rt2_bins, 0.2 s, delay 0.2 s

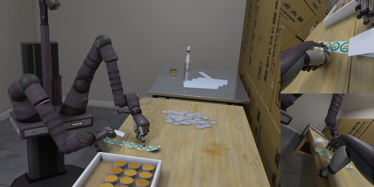R 544 124 21, -27 58 -77, -33 70 64, 80, tips 15 -5 140, 21 89 141, 4 90 141, -12 90 136, -28 93 121. L 560 329 -3, 18 -2 -98, -98 9 -18, 0, tips 34 -89 105, 30 -120 139, 5 -31 67, -8 -30 61, -21 -30 56. Camera 1867 -539 727, -80 53 -28, 54 84 4

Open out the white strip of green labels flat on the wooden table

0 128 128 128 128 128 128 76 128 128 128 128 128 128 128 128 128 128 128 128 128 128 128 128 128 128 128 128 129 255 128 128 128 128 128 128 128 128 128 128 128 128 128 128 128
